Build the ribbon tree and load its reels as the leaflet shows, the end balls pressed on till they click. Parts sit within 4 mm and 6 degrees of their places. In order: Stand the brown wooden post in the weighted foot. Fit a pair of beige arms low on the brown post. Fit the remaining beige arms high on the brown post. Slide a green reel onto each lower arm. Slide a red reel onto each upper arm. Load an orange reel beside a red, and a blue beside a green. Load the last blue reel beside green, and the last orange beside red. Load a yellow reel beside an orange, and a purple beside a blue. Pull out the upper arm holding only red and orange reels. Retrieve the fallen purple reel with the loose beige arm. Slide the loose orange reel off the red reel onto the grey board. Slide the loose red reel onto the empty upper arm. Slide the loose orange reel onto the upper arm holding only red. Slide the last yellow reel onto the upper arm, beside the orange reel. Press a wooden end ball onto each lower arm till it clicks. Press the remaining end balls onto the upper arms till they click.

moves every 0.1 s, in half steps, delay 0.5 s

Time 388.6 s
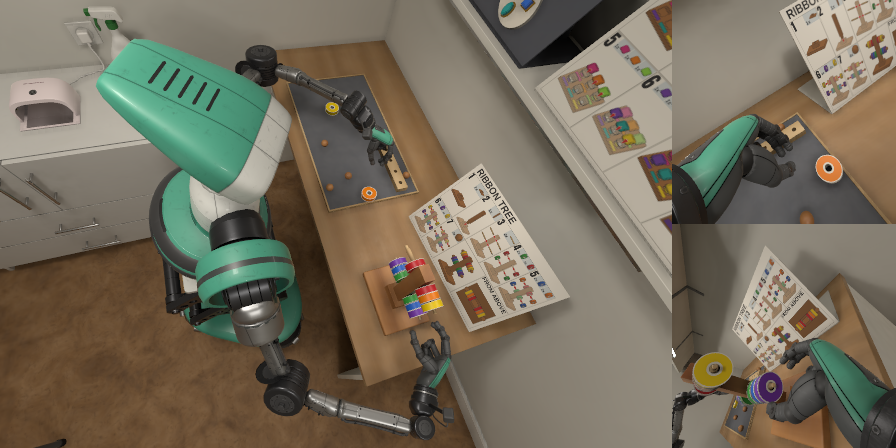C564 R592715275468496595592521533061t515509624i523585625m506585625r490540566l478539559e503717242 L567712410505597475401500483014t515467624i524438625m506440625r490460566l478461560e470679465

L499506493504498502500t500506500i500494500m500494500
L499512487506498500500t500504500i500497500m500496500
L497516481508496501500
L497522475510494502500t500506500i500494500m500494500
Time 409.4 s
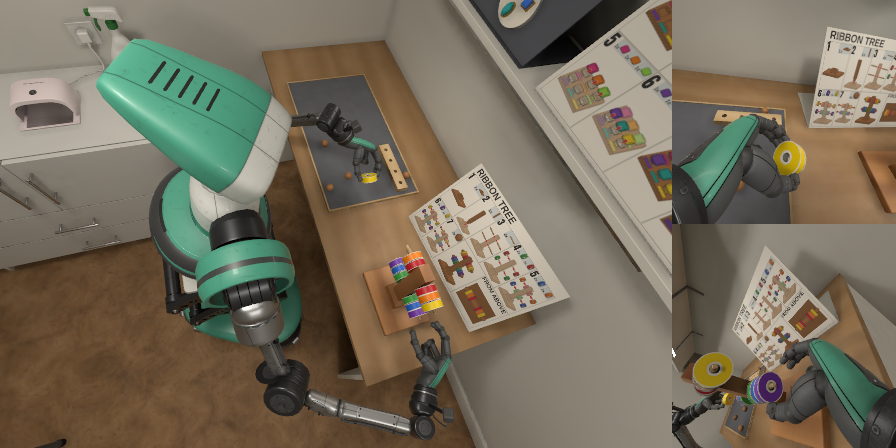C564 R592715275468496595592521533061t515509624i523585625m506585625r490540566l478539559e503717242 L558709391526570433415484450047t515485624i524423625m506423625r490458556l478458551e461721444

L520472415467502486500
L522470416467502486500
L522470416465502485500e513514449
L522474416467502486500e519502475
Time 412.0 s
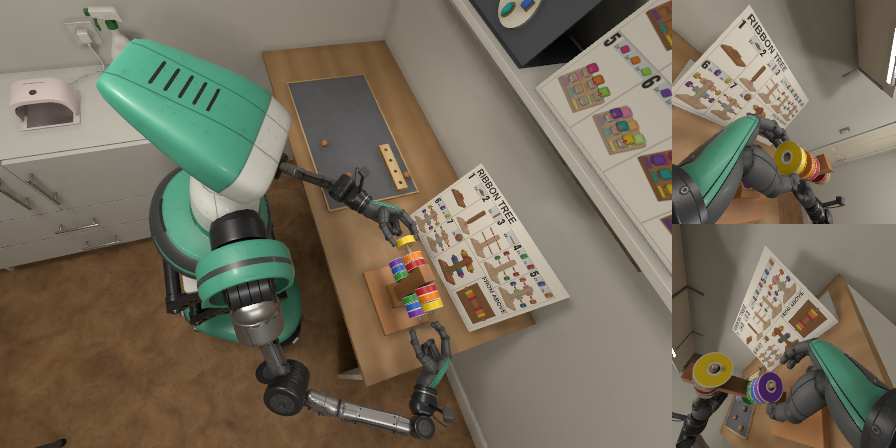C564 R592715275468496595592521533061t515509624i523585625m506585625r490540566l478539559e503717242 L575690330533494406407481468047t514485624i524423625m506423625r490458556l478458551e478732413

L501498492
L504500491
L504500491
L504500491500502500500
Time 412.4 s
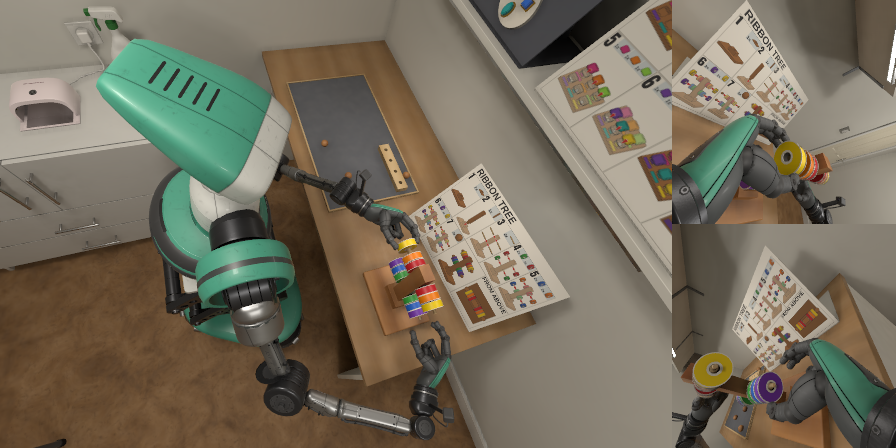C564 R592715275468496595592521533061t515509624i523585625m506585625r490540566l478539559e503717242 L576690328533494406407481468047t514485624i524423625m506423625r490458556l478458551e479732411

L504498491
L503498493t500493499i499504499m501503499
L502500496501502498500t500499500i500501500m500501500
Lt500501500i500499500m500499500
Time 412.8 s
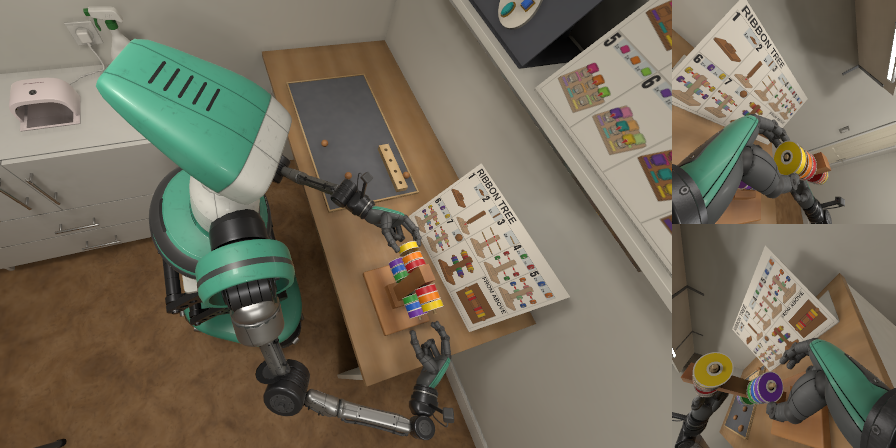C564 R592715275468496595592521533061t515509624i523585625m506585625r490540566l478539559e503717242 L576690326533494406407481468047t514485624i524423625m506423625r490458556l478458551e480732409

Lt500501500i500498500m500498500
Lt500502500i500497500m500497500
Lt500502500i500497500m500497500
Lt500505500i500495500m500494500r500501504l501502502
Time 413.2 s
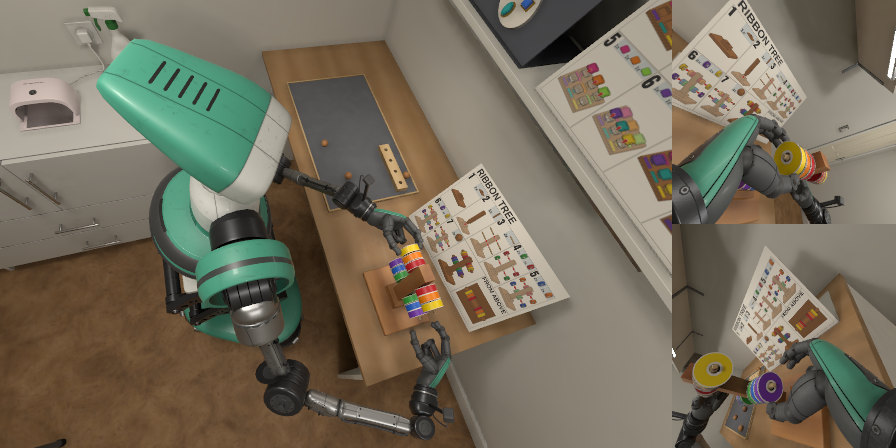C564 R592715275468496595592521533061t515509624i523585625m506585625r490540566l478539559e503717242 L577690324532494406407481469047t514485624i524423625m506423625r490458556l478458551e481731408

Lt501504500l501502503
Lt501502500r501503504l500502506
Lr500501505
hold
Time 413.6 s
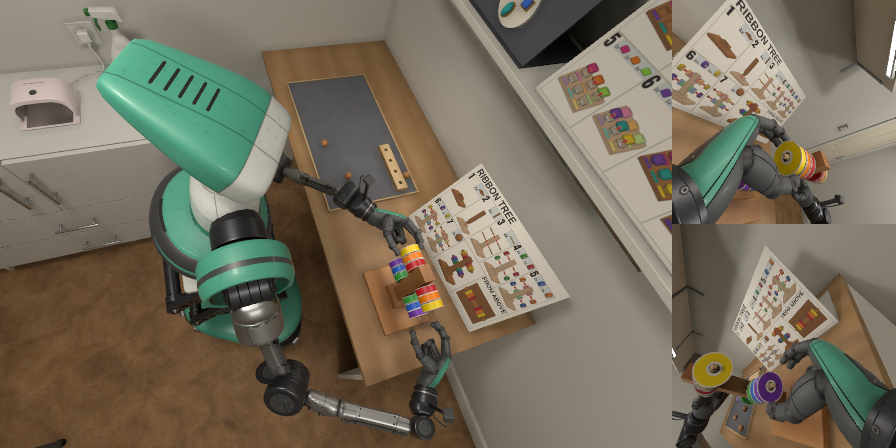C564 R592715275468496595592521533061t515509624i523585625m506585625r490540566l478539559e503717242 L577690324532494405406482470051t514487624i524421625m506421625r490458556l478458551e481731409

R500496500t500503500i500498500m500498500 L497498503r500499503l501500502
R498478499496496494500t501505500r500500499 L493500517r500500502
R490462498492492488500t500503500i500498500m500498500r500501500 L489500532t500497500i500502500m500502500r500500502l501500502
R468456493488488482500t500502500r500501500 L483490551503502497500t500494500i500503500r500500501l500500501e489490558
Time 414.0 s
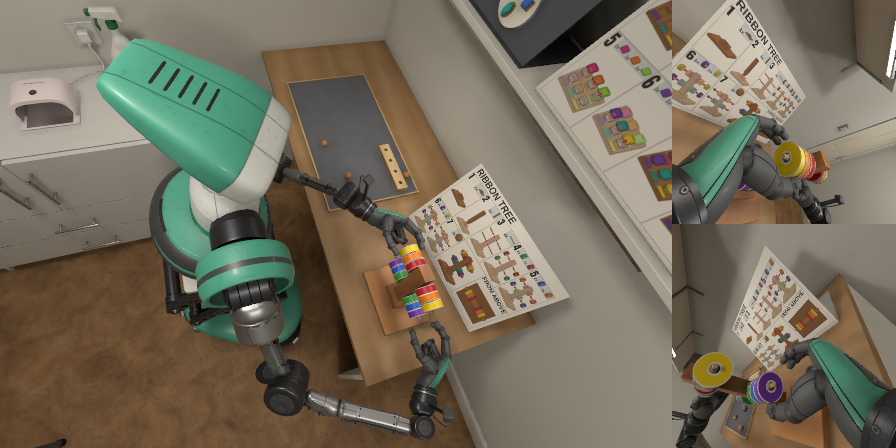C564 R592715275468496595592521533061t515509624i523585625m506585625r490540566l478539559e503717242 L577690324532494405406482470061t515491624i524416625m506415625r490460560l479460555e481731409

R445462486483484478500t500506500i500496500m500497500r500500499l501500499 L478476564508506497500t500497500m500502500e496474583
R423478481482482475500t500504500i500495500m500495500r500499500l501500500 L473454569513512495500t500498500e511452600
R409498484483480473500t500504500i500495500m500495500 L474440567520516493500t500494500i500504500m500504500r500499499l500500499e519430610
R411508500483480473500t500503500i500495500m500495500r500500501l500500501 L473444571525518491500t500496500i500504500m500505500r500499500l501500500
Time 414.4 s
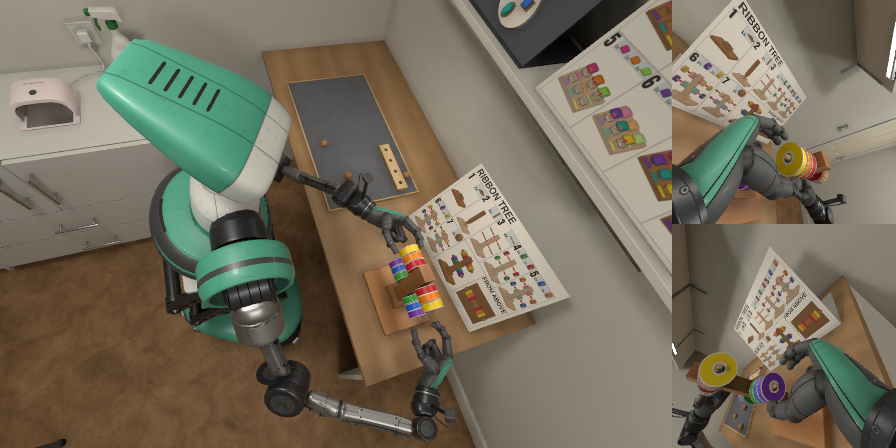C564 R592712275466499594592519534056t515512624i523583625m506583625r490540566l478539559e504717241 L576690327532494405406482470061t515491624i524416625m506415625r490460565l479461559e481731410

R419506523483480473500t500502500i500499500m500499500 L470458578525520491500t500496500i500505500m500505500
R431504551483480473500t500506499i500497499m500497499r500501499l500501499 L467484584525522491500t500498500i500504500m500505500r500500501l500500501
R445500575483480473500t500503500i500496500m500495500r500501500l500501500 L466506586524522490500t500497500i500501500m500501500l499500500
R456496594483480473500t500501500i500499500m500499500r500499500 L469524585524520490500t500492499i499503500m500503499r500500498l500500498
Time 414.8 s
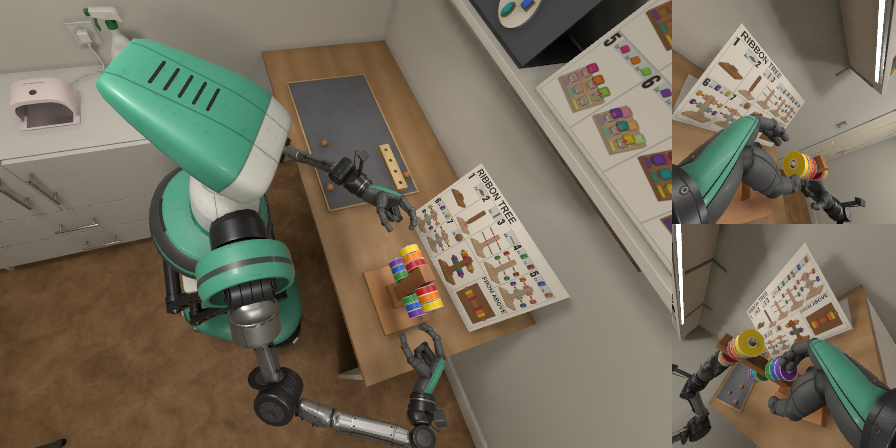C564 R578707272457516589590508543048t515516624i523579625m506579625r490540566l479539559e499714237 L571683340526500404404487474054t515487624i524419625m506418625r490460566l479461559e480726426

R463496604482480475500t500505500i500497500m500498500r500500499l500500499 L470536583523520492500t500497500i500504500m500504500r500501500l501500500
R468494608484482476500t500499500i501500500m501500500r500499500l500499500 L471542581521520491500t500499500i500502500m500502500l501500500
R468494608484484476500t500504500i500498500m500497500r500500499 L470544578521520491500t500495499i500504499m500504499r500500499l500500499
R468496608485484474500t500499500i500499500m500499500r500500501 L468544578523518492500t500501500i500501500m501500500r500499500l500500501
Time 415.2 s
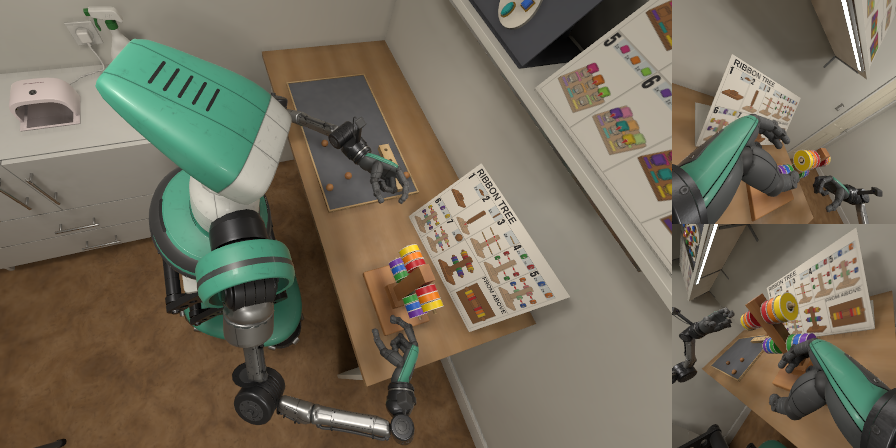C564 R561709278450537578584497555039t515521624i523575625m506575625r490541566l479539559e488718238 L563677357513518402401497486043t515482624i524425625m506424625r490459566l479461560e477708449

R468498608485482474500t500503500m500499500e526492496 L467544579523518492500t500496500i500502500m500502500r500499499l500499500
R470502609485484474500t500499500 L470546578521520491500t500502501i500499501m500500501r500500501l500500501
R472508610484484476500 L470548578521520491500t500498500i500501500m500501500
R474514610485484474500 L470546578523518492500t500503500i500499500
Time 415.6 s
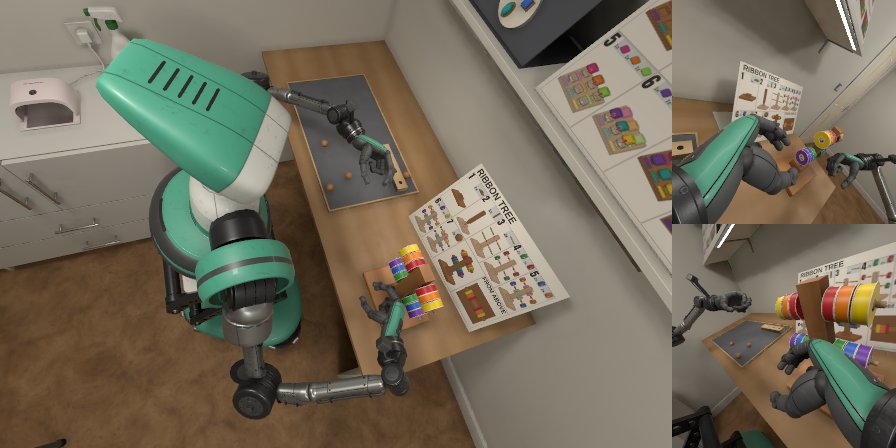C564 R553709300448556565573489567035t515523624i524572625m507573625r490540565l478539559e486720240 L556686374501533406400504500036t515478624i524428625m506427625r490460566l479461559e463698460

R476518609485484474500 L470546578523518492500
R476520609485484474500e583494530 L468546578523520492500
R476522609485484474500e584508554 L468546578523520492500
R476522609485484474500e579516576 L468546578521518491500
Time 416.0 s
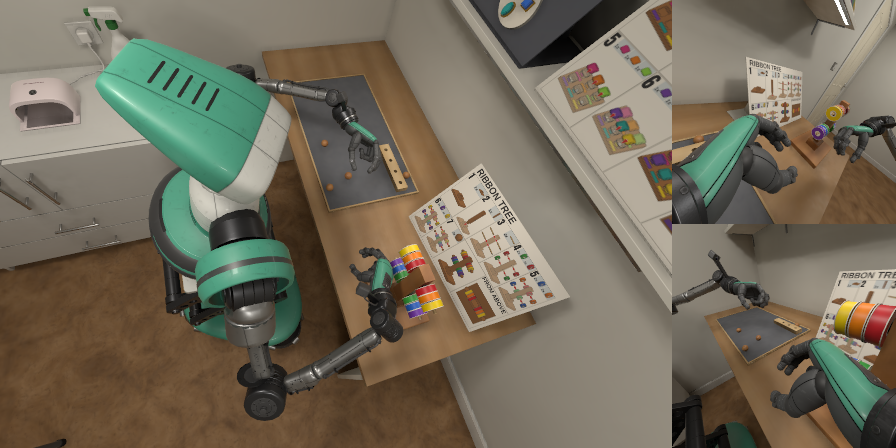C564 R546710323453573550561486578033t515524624i523571625m506571625r490540566l478539559e492719240 L549696391492549413401509514032t515476624i524429625m506429625r490460565l479461559e452696463

R476522609485484474500e574520594 L468546578521518491500
R476524609485484474500e565518605 L466546577523518492500
R476526609483484473500 L467546575522518494500
R476524609483484473500 L467544575523518492500
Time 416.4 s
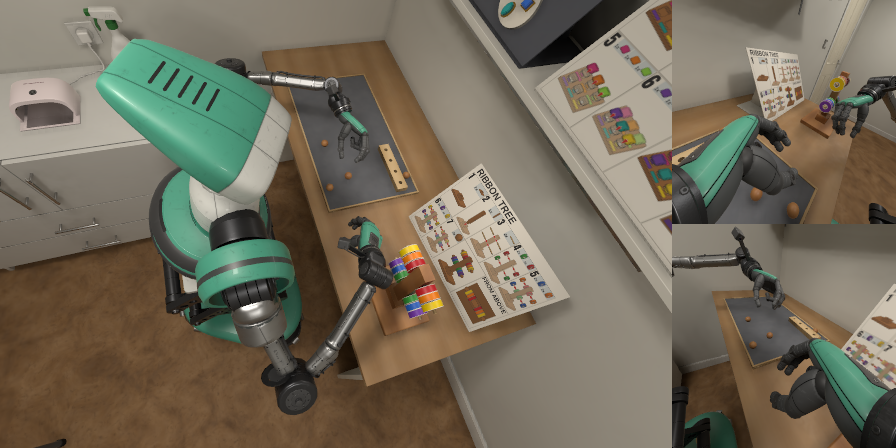C564 R541715346462586534547486587034t515523624i523571625m507571625r490540566l478539559e508716243 L541706408484563424405511529034t515478624i524428625m506429625r490460566l479461559e445692465

R474526608485484474500 L467544573523518492500
R476524605487486475500 L470540568520516493500
R479522593488486478500 L473536560518514494500
R484516569490490483500 L480526544512510496500
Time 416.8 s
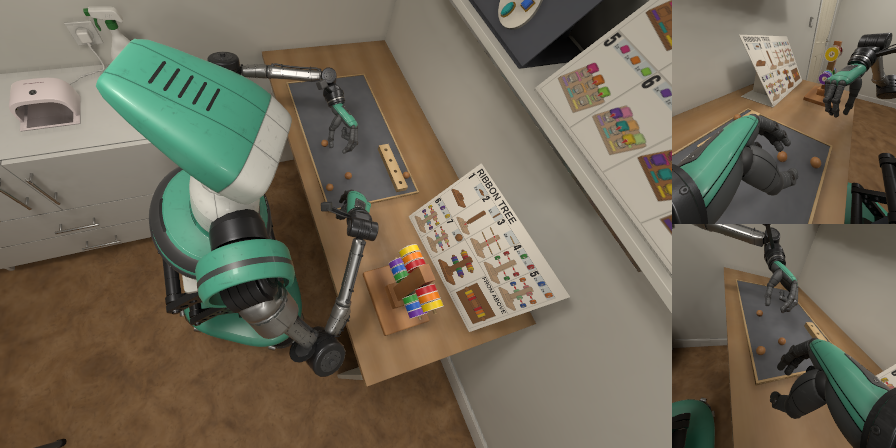C564 R536720369476595519532489594034t515523624i523571625m507571625r490540566l478539559e524720262 L534717426480576438410511543035t515478624i524428625m506429625r490460566l479461559e440689466

R489510543494494489500 L487516525510508498500
R496506520 L495506511
hold
hold
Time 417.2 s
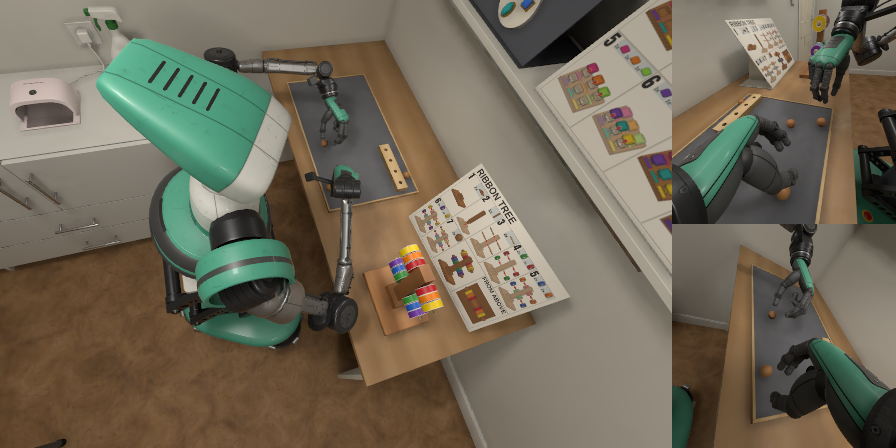C564 R531726391493600505519496598034t515523624i523571625m507571625r490540566l478539559e533719287 L527727442477585453417508555035t515478624i524428625m506429625r490460566l479461559e437686466

hold
hold
hold
Le502516496
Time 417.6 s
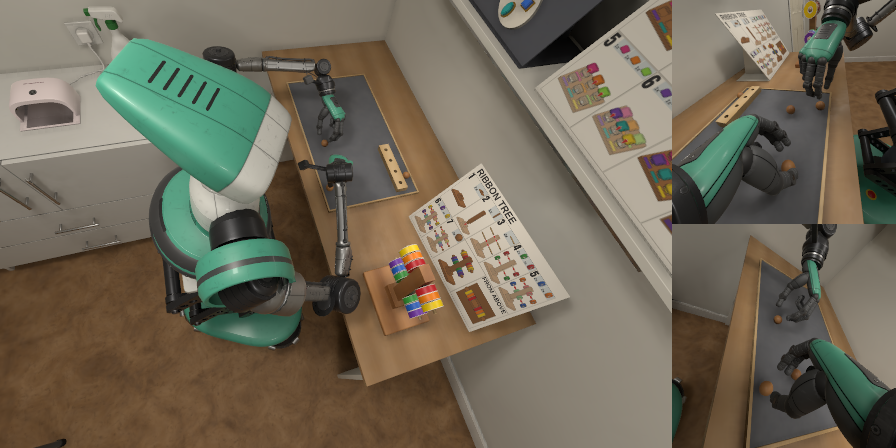C564 R529728398499600501514499599034t515523624i523571625m507571625r490540566l478539559e534717298 L524730447477588459419506559035t515478624i524428625m506429625r490460566l479461559e437685466

Le500538489
Le502552484
Le507558479
Le513562475
Le517564470
Le522564468
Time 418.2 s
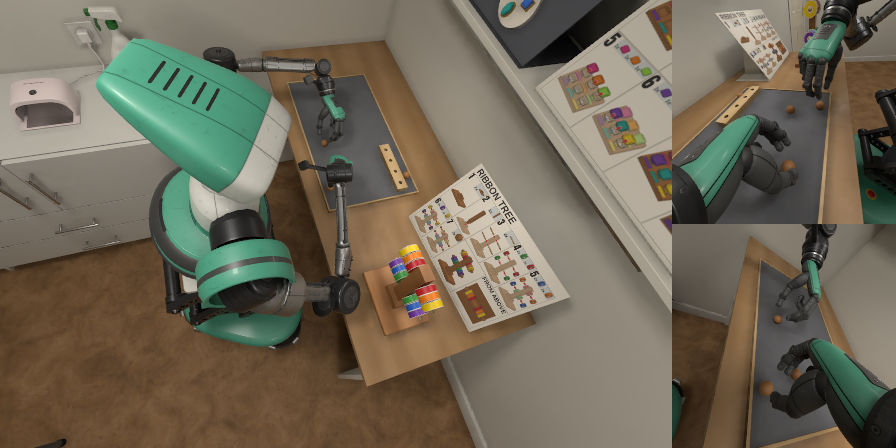C564 R529728398499600501515499599034t515523624i523571625m507571625r490540566l478539559e534717298 L525730447477588459420506559035t515478624i524428625m506429625r490460566l479461559e437686466

Le519544475
hold
hold
R498500499
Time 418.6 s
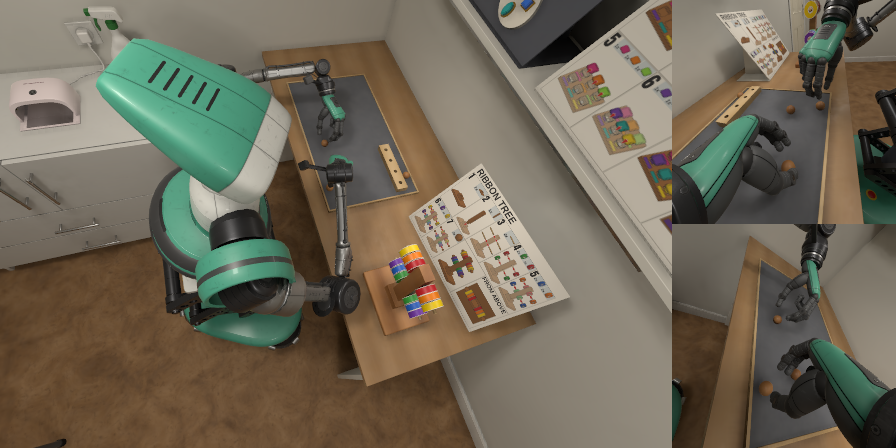C564 R529728398499600502515499599034t515523624i523571625m507571625r490540566l478539559e534717298 L524730447477588459419506559035t515478624i524428625m506429625r490460566l479461559e438699462

hold
hold
L504510502499500502500
L504522506496500505500
